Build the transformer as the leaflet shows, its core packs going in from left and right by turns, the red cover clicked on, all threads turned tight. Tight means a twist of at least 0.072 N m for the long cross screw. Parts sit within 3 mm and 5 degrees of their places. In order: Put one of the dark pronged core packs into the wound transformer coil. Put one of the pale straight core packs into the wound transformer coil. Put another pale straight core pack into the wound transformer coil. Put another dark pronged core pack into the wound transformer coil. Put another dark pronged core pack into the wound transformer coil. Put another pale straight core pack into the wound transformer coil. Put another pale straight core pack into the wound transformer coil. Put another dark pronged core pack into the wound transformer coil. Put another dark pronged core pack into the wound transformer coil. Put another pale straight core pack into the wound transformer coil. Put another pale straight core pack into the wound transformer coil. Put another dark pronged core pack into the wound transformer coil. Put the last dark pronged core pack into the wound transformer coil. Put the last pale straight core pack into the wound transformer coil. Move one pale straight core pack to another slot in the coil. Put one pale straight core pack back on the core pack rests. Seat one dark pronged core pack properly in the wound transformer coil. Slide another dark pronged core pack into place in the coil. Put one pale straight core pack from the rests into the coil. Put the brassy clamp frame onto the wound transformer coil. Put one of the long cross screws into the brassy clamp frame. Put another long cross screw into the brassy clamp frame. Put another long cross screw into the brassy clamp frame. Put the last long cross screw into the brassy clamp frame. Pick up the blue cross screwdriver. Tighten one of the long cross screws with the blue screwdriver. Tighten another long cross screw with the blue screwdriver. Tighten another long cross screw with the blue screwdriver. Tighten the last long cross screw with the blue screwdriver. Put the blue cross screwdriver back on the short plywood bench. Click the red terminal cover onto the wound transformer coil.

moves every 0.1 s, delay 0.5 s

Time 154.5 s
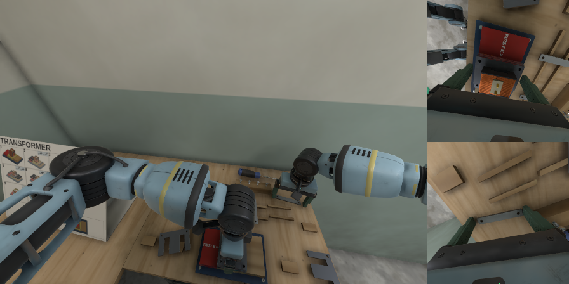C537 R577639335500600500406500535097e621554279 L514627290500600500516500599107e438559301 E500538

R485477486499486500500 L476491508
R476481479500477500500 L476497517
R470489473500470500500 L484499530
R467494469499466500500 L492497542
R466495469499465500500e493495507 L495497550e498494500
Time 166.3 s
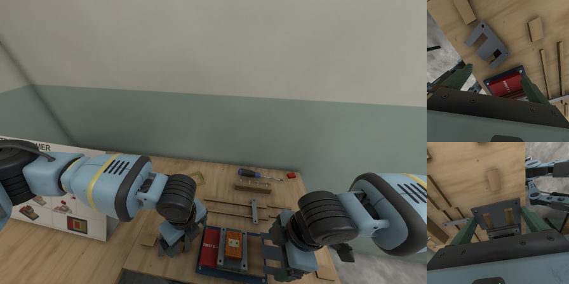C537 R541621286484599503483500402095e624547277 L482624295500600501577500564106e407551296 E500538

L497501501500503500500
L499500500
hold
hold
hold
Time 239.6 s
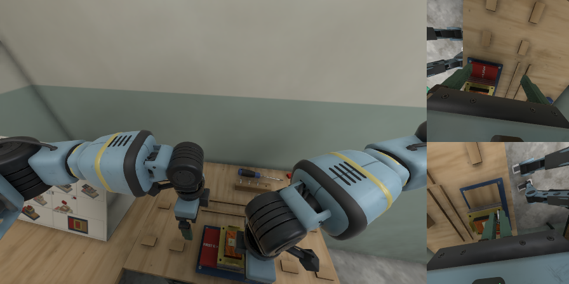C537 R523616280495600503483502402009e597539295 L488610304500600500516500599106e411551298 E500538

R500506500
hold
hold
R500500500
R500499500
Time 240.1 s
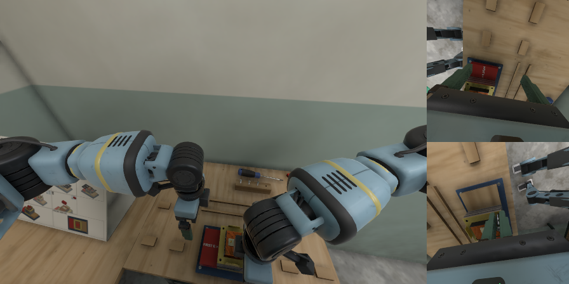C537 R523621280495600503482502402009e597543296 L488610304500600500516500599106e411551298 E500538

R499499499
R498500498
R498502499
R499504500
hold
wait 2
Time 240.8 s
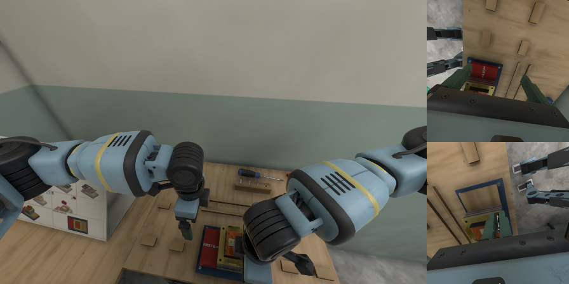C537 R522621280495600502482502402008e596543296 L488610304500600500516500599106e411551297 E500538

R500500500
R501498500e500494501
R501497501e500495500
R500499502e501499500
R500502502e501501500
R500505500
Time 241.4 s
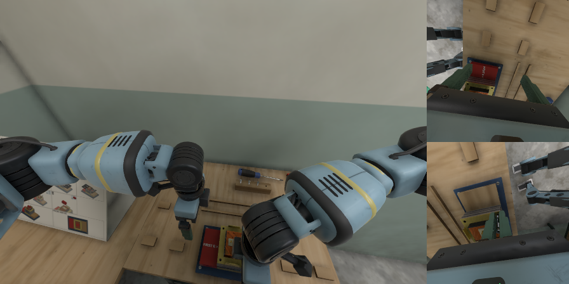C537 R522622280495600502482502402008e596544296 L488610304500600500516500599106e411551298 E500538

R500503500
hold
hold
R500499500
R500497499
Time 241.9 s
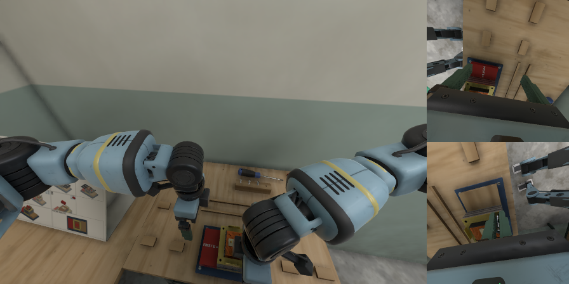C537 R522621280495600502482501402008e596542296 L488609304500600500516500599106e411550297 E500538

hold
R501499498
R502502498
R501505499
hold
hold
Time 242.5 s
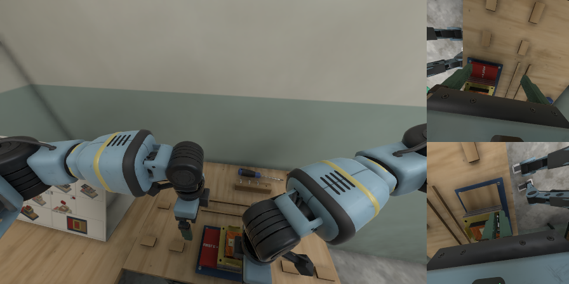C537 R522620280495600502483502402008e596542296 L488609304500600500516500599106e411550297 E500538

hold
R500500500500500500522
hold
hold
hold
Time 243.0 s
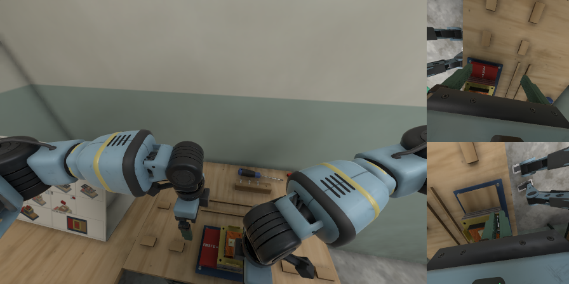C537 R522622279495600502482501402008e596543296 L488609304500600500516500599106e411550297 E500538

hold
hold
hold
hold
R500498500500500499500
R500496501499500497500
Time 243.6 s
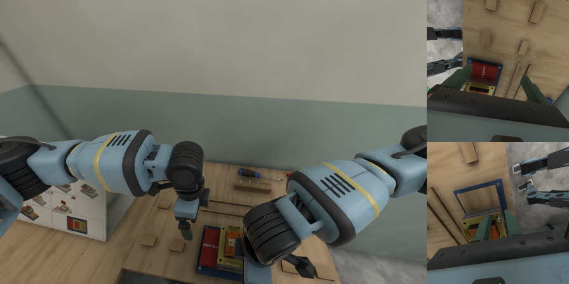C537 R522622279495600502482501402030e596543296 L488609304500600500516500599106e411550297 E500538

R500496501498500497500
R500498500498500497500
R500499500
hold
hold
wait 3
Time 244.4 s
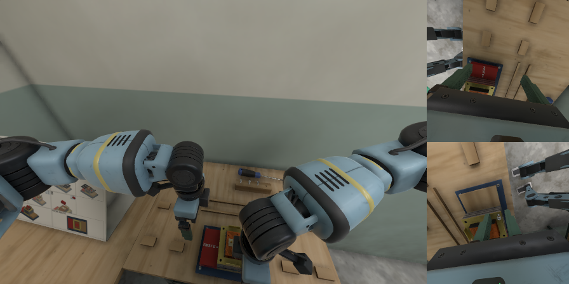C537 R523620279500600500482500402030e594542296 L488609304500600500516500599106e411550297 E500538

hold
R500500500500500500477
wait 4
R500500500500500500497
R500500499
R500501498
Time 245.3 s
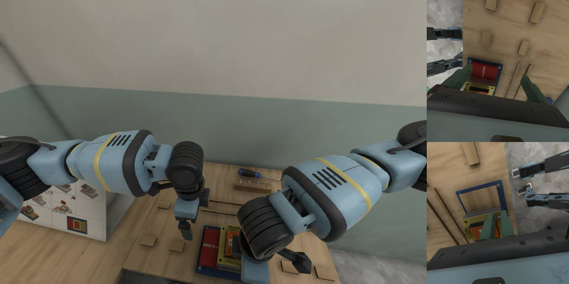C537 R522620279500600500482500402008e593542297 L488609304500600500516500599106e411550297 E500538

R500502498
R500502499
R500502499
R501501499
R501501500
R500501501
R499501500
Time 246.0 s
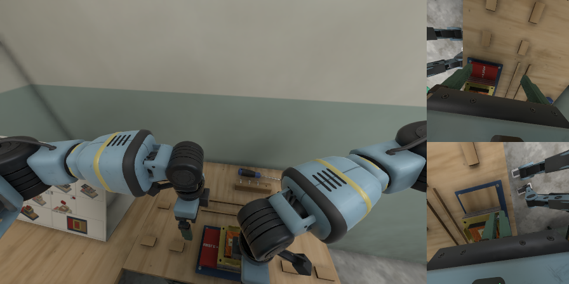C537 R522621279500600500482500402008e593542297 L488609304500600500516500599106e411550297 E500538

R498501499
hold
R498502499
R499502499
hold
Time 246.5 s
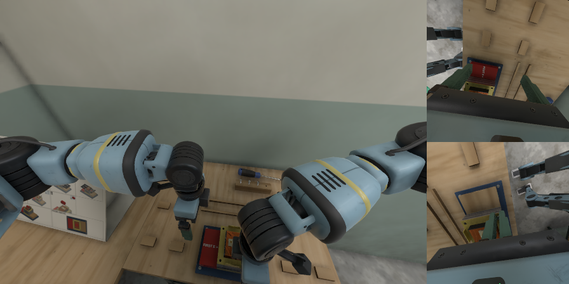C537 R523621279500600500482500402008e593542297 L488609304500600500516500599106e411550297 E500538

hold
hold
hold
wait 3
R499501499500500500522
R499500500
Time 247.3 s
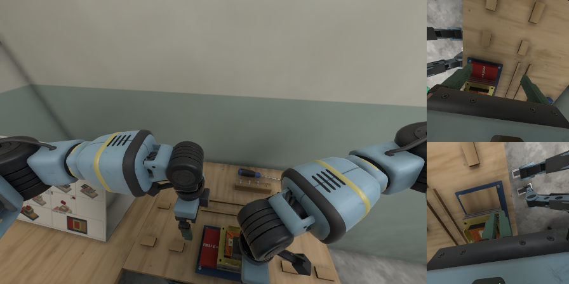C537 R523621279500600500482500402008e593542297 L488609304500600500516500599106e411550297 E500538

hold
hold
hold
hold
hold
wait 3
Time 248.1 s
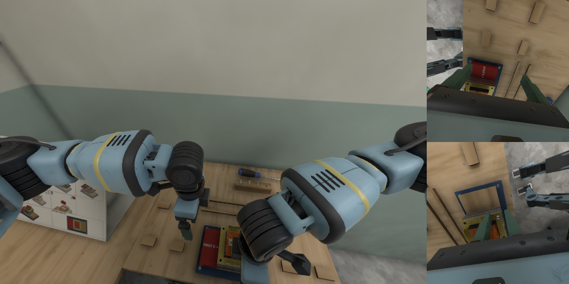C537 R523621279500600500482500402030e593542297 L488609304500600500516500599106e411550297 E500538

R500498501 L499499500
R502491505 L495495501
R504485511 L491493502
R509489524 L489499502
R514498535e519494491 L490506501
R517503544e519497491 L494506500
R518503549e517499492 L498502500
R519504550e513502494
R519504550500500500500e508502496
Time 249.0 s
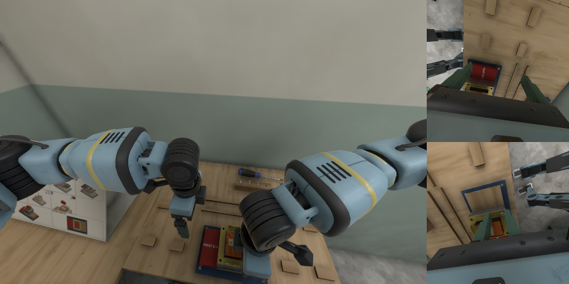C537 R524617283500600501482501402030e595540296 L485607305500600500516500599106e409549297 E500538

R519504549e504503498
R519504550e501504500
R518504550e497506502
R518504550e493506504
R517503547e491506505
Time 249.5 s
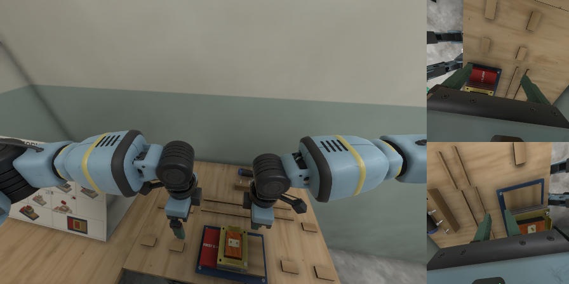C537 R534618308500600500482500402030e604539292 L483609305500600500516500599106e406550296 E500538

R516504541e491507505
R511502531e490504505
R507501520500501500500
R503500509
hold
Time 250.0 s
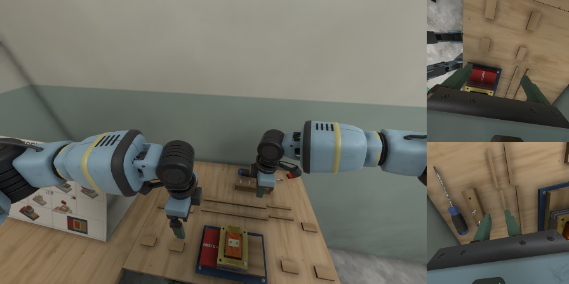C537 R544621336500600500482500402030e603542292 L483609305500600500516500599106e406550296 E500538

R500500500501500500500
hold
hold
R500506501
R500512501
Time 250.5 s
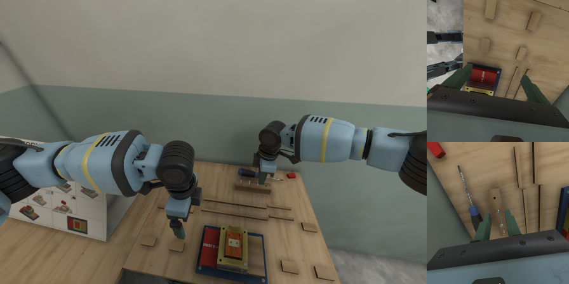C537 R549621348500600499482499402030e599544294 L483609305500600500516500599106e406550296 E500538

R499514500
R499511500
R500506500
hold
hold
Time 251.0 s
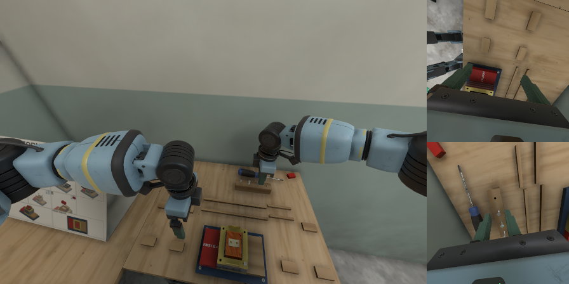C537 R549623348500600500482500402030e599545294 L483609305500600500516500599106e406550296 E500538

hold
hold
R500500500500500500478
hold
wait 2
R500495500
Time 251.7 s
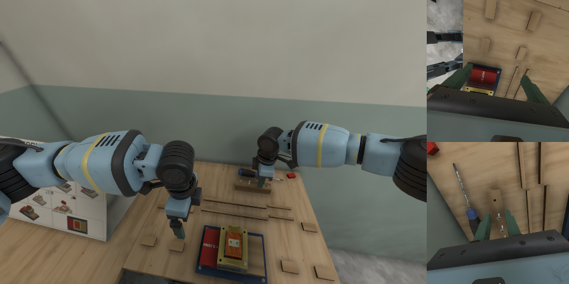C537 R549627348500600500482500402030e598547295 L483609305500600500516500599106e406550296 E500538

R500486500
R500478500
R500475500
R500474498
R499474495e504482497
